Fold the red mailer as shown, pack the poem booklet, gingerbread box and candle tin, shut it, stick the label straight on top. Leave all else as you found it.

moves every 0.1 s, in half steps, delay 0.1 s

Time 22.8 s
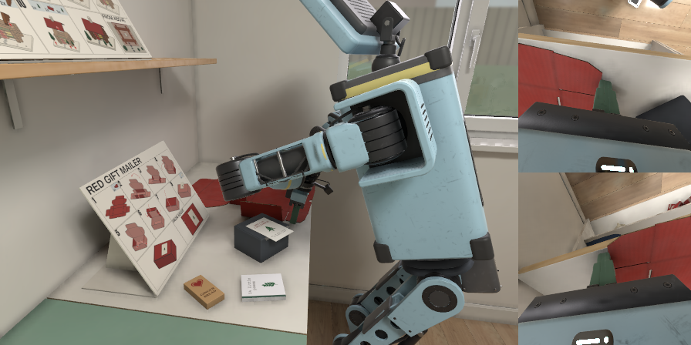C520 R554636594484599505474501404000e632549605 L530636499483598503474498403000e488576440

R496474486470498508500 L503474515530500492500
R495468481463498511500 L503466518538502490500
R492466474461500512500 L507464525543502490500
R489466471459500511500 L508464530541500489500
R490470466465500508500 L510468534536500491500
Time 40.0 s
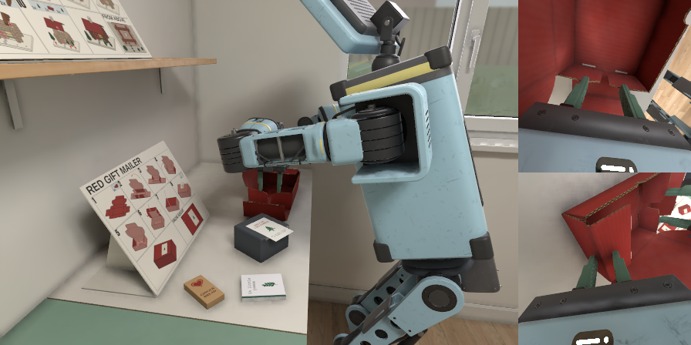C520 R524617580454574451481438424028e623553606 L511619525500600500597500475056e487562451

R499522497537506503500
R499526497539506504500 L502512497499500502489
R501526498537504503497 L502514497
R500530500537504503495 L503518499498500499478
R500532500537504503500 L503514499
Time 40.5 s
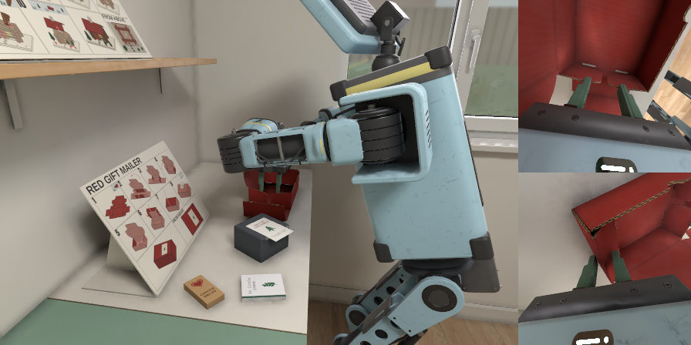C520 R524622580450584479478464409026e624551606 L511619525500600500597501475045e487562451

R499532502539502504491e479512500 L503512499
R494534510539502504500 L503514499
R487540515536502502490
R489538515521500500500
R495536509507500500493
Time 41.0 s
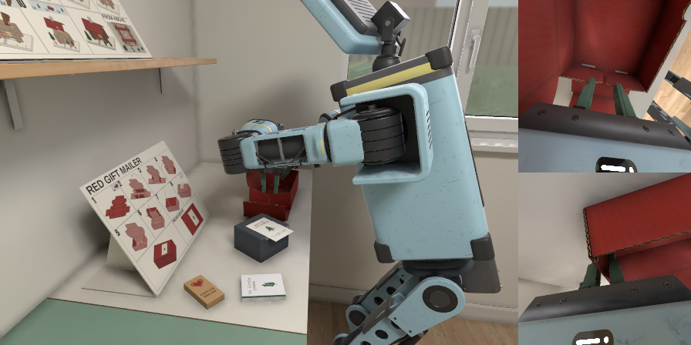C520 R523627582445583511476497403013e619554606 L511620525500600500597500476033e488562451

R501526505501500498488
R501524505500502496503
R502526508511504493500
R498514515522502494500
R499512513516502496500
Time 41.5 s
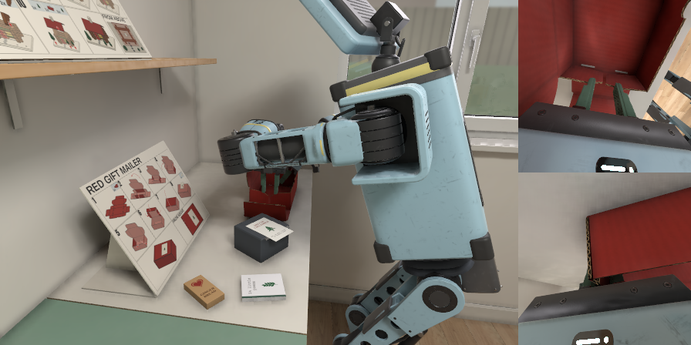C520 R522631582446583515477503403014e617556605 L511620525500600500597500475034e487562451

R500518512
R500524512504502498497
R501528510
R501530510
R501532510
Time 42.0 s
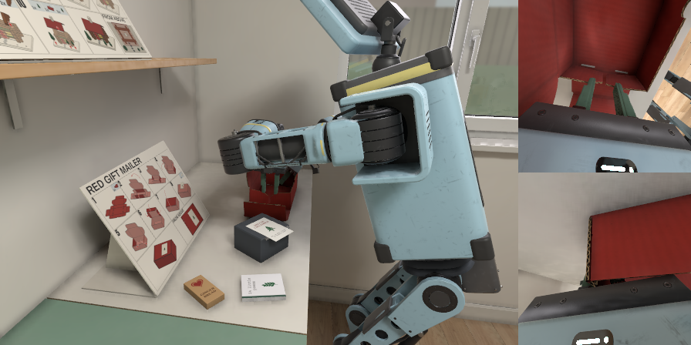C520 R522631583447583520477509403015e615557605 L511620525500600500597500476033e488562451

R501540510
R501550510
R501552510
R495502504500500500500 L497502505
R495498504501498503505
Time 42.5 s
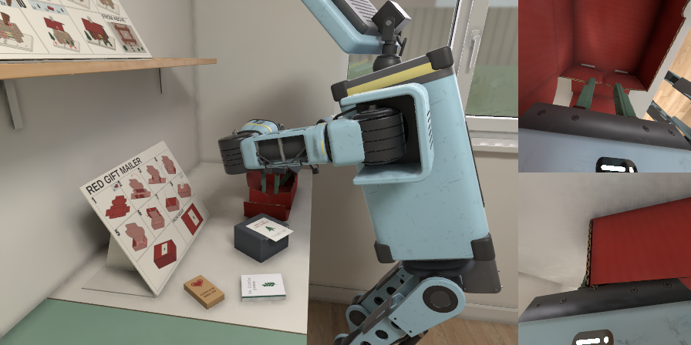C520 R523633583450584520477509403016e614557605 L511620525500600501597500476033e488562451

hold
R501506503503500502508 L501504498
hold
hold
R495502501494502506500 L502510501
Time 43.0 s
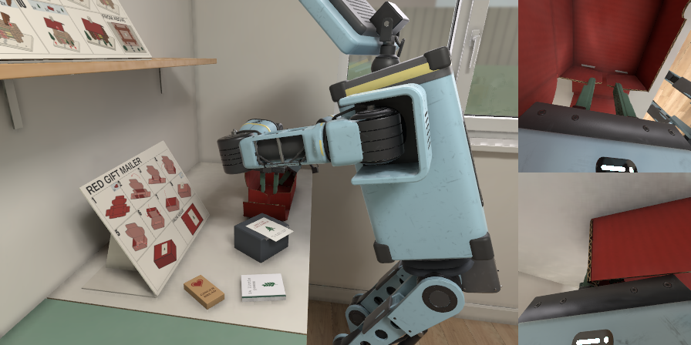C520 R522632583449584519478508403014e615557605 L511620525500600500597500476034e487562451

R490496501487502511490 L503514499
R492496502489502507500 L503514499500500500500
R499500502500500500495 L499500502
hold
hold
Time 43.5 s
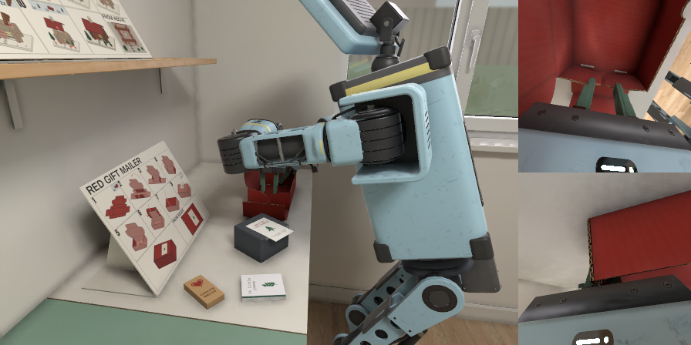C520 R521631583446583512479501402009e617557605 L510620525501600500597499476033e487562451

L503504499
hold
R500504500503502499510
R500504504508502498504 L500504500
R499502509515502497500 L500510500
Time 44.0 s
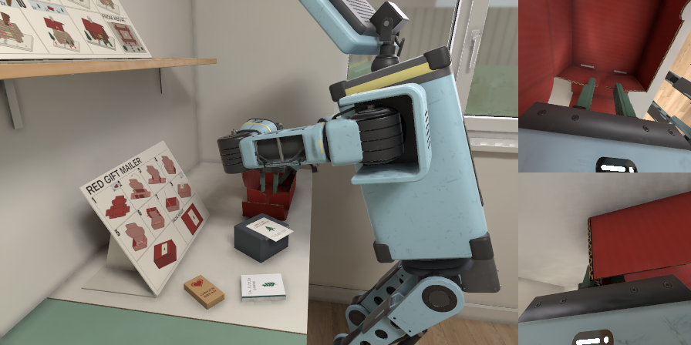C520 R521631583446583514478502402019e617557605 L510619525500600500597500476034e487562451

R498506511517502498500 L500512500
R499512506510500499500
R500518504
R500522504501502498497
R500524504
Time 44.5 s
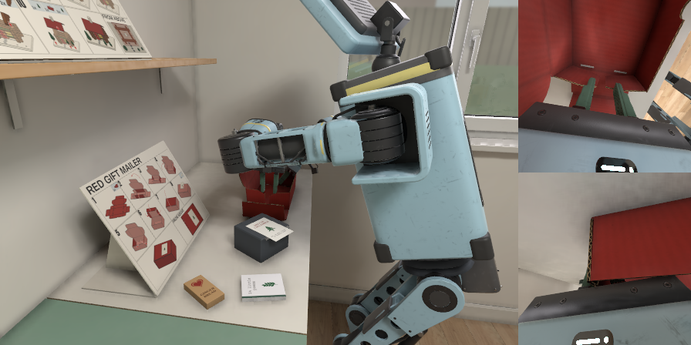C520 R521631583447582521478510403015e615558605 L510619525500600500597500476034e488562452

hold
R500532504
R500546504
R501550505
R501548505503500502505
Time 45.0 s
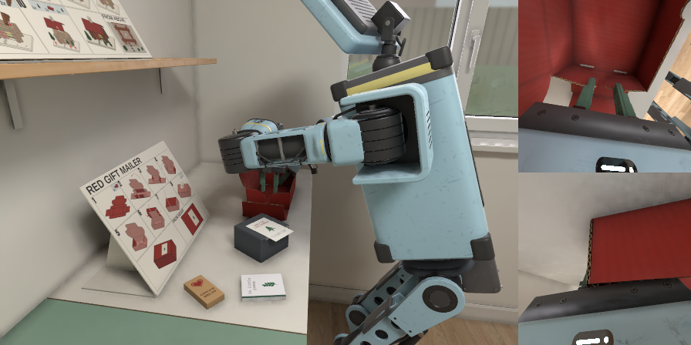C520 R521632583448583520478510403016e614558605 L511620525500600501597500476033e488562452

R500546504504500505507
R500544504504500505506
R499534502498502508500
R497520498487502511500
R496514495484500512500
